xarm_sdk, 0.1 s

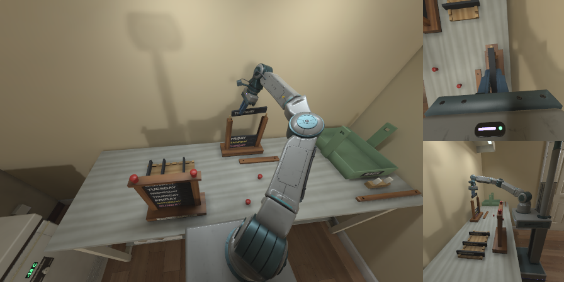R 675 -128 343, 1 34 -94, 100 -3 0, 11. Base. Camera 4 138 799, 70 -10 -71, -14 -99 0
arm.set_servo_cartesian([674.8, -128.0, 342.7, -179.9, -20.0, 88.1])
arm.set_gripper_position(86)
base.move(0.0, 0.0, 0.0)

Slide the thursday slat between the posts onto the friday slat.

arm.set_servo_cartesian([674.3, -128.1, 325.1, -179.9, -20.0, 88.1])
arm.set_gripper_position(1)
